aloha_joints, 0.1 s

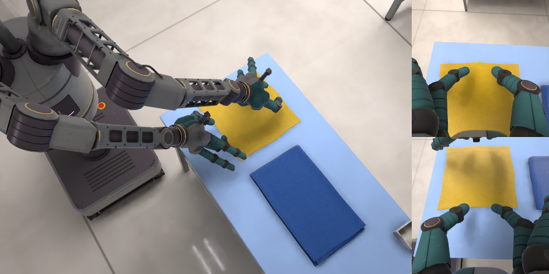R joints -23 83 15 86 62 7 -38, 535 504 867, -2 67 -74, 100 2 -1, 62, tips 0 -47 232, 37 164 206, 0 44 234, -37 164 206. L joints -1 76 -64 100 164 1 6, 519 794 870, -2 67 -74, 100 4 1, 62, tips 0 47 232, 37 -163 208, 0 -44 234, -37 -163 208. Torso joints 236. Camera 1093 176 2396, -34 17 -93, 54 84 -5
[-0.021, 1.334, -1.110, 1.742, 2.871, 0.024, 0.107, 0.31, 0.000, 0.047, 0.232, 0.037, -0.163, 0.208, 0.000, -0.044, 0.234, -0.037, -0.163, 0.208, -0.398, 1.452, 0.266, 1.498, 1.075, 0.114, -0.672, 0.31, 0.000, -0.047, 0.232, 0.037, 0.164, 0.206, 0.000, 0.044, 0.234, -0.037, 0.164, 0.206, 0.236]

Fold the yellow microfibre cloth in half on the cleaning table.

[0.004, 1.324, -1.094, 1.724, 2.857, 0.017, 0.099, 0.20, 0.000, 0.035, 0.232, 0.037, -0.165, 0.207, 0.000, -0.032, 0.234, -0.037, -0.165, 0.207, -0.418, 1.462, 0.254, 1.483, 1.076, 0.114, -0.659, 0.20, 0.000, -0.035, 0.232, 0.037, 0.164, 0.206, 0.000, 0.033, 0.234, -0.037, 0.164, 0.206, 0.236]
